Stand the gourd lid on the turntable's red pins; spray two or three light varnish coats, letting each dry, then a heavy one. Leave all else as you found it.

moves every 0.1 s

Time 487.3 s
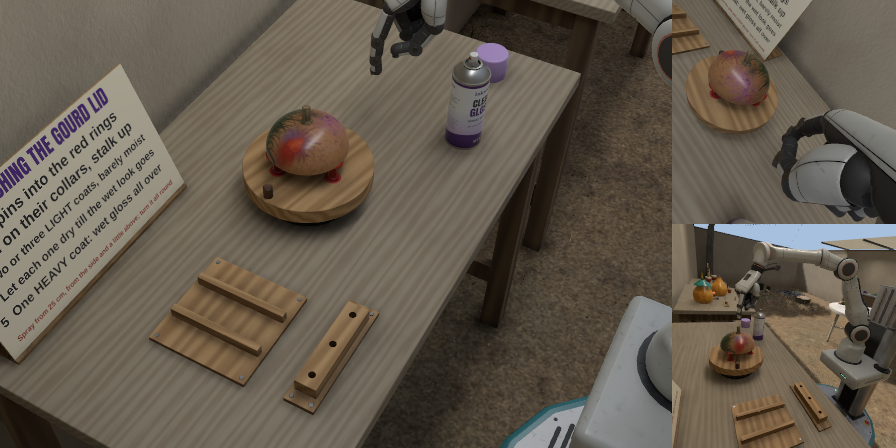C548 R540729554525597496405525517000t546611634i540656673m508557591r486553584l469553577e610663469

R550474500
R551474501
R551476502
R549486504
R548496507
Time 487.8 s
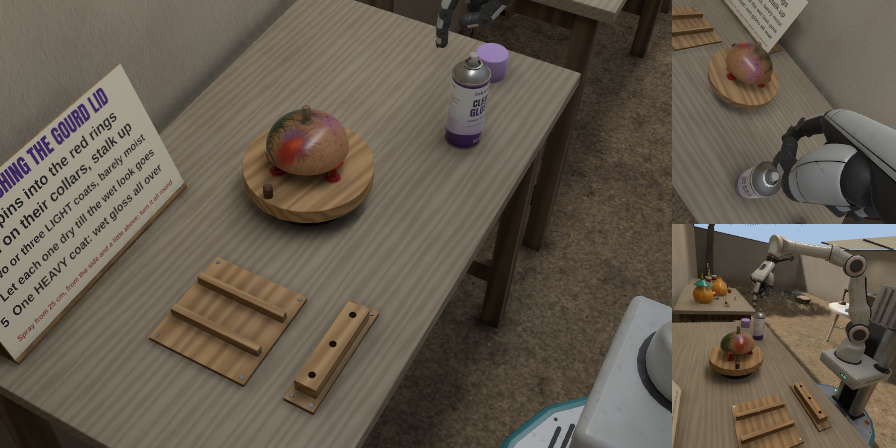C548 R567717556525597496405525517000t546611634i540656673m508557591r486553584l469553577e621659463

R539504508
R527507506
R514505503
hold
hold
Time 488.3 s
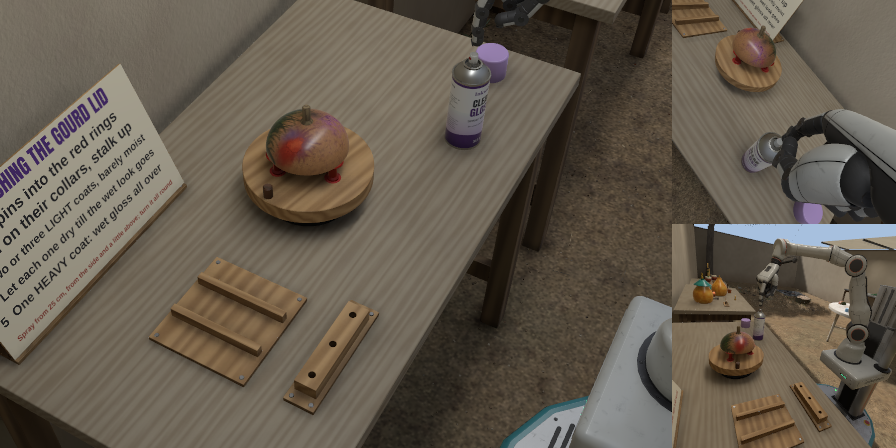C548 R579719559525597495405526517000t546611634i540656673m508557591r486553584l469553577e624658463

hold
R500504499
R501509499
R503518500
R505523500
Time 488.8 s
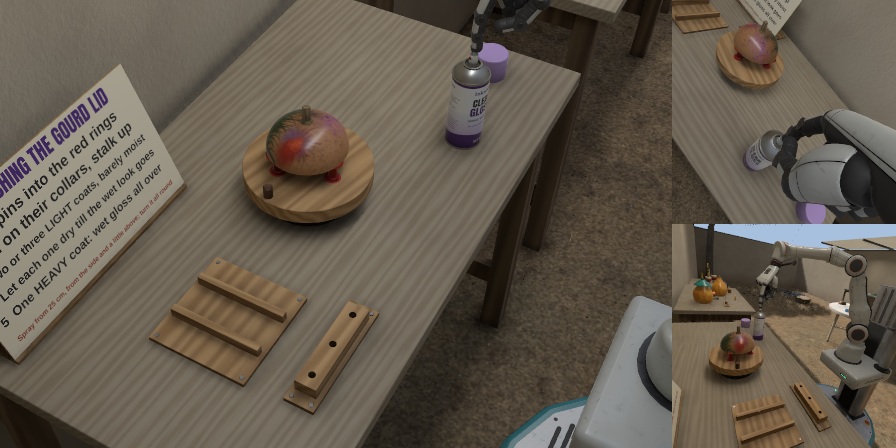C548 R579723559526596495405526517000t546611634i541656673m508557591r486553584l469553577e624658463

R504516499
hold
hold
hold
Ri500498500
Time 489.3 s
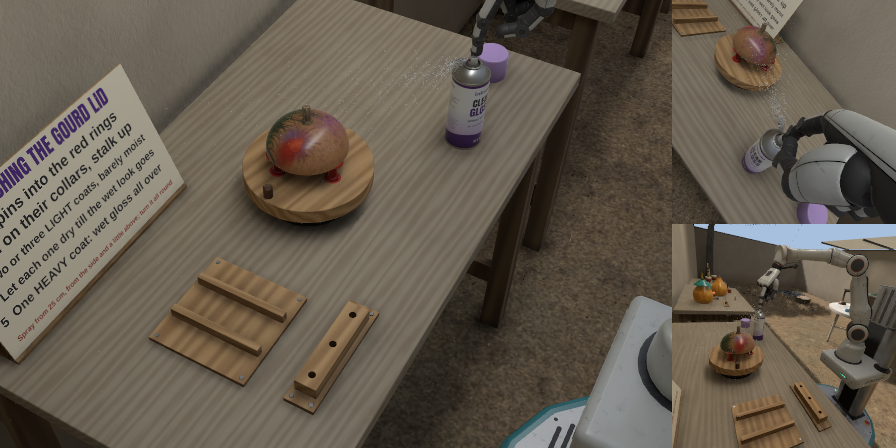C548 R580725559521598496404521517000t546611634i541657672m508557591r486553584l469553577e625658461

hold
hold
hold
Ri500498501
Ri500497501
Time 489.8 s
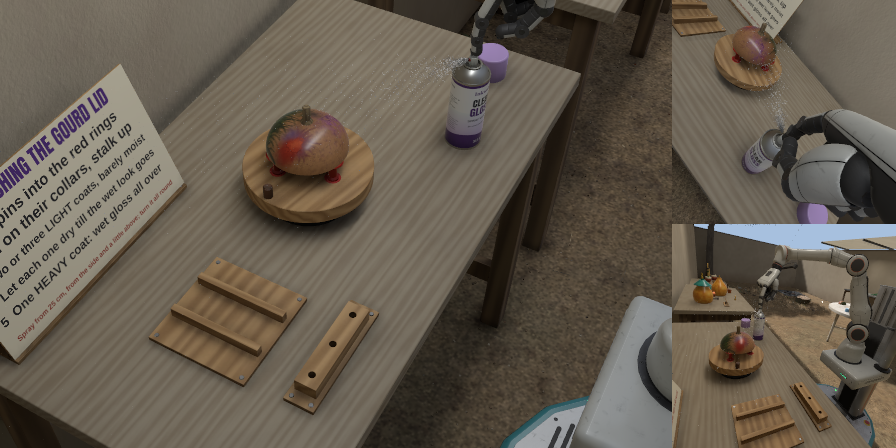C548 R580725559520598496404521517000t546611634i541657672m508557591r486553584l469553577e625658461

hold
hold
Ri499496502
hold
hold
